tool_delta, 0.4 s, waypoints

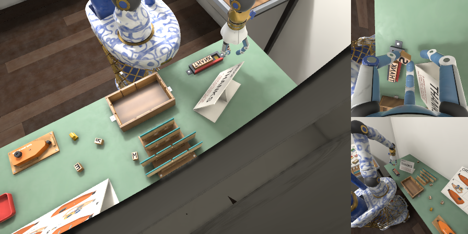R 195 650 575, 7 99 13, 23 11 -97, 33, tips 0 -31 146, 30 17 147, -6 5 146. Camera 736, -3 91 40, 100 3 0

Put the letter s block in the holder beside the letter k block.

R470479512490486455486t500508497i500500500m503490496
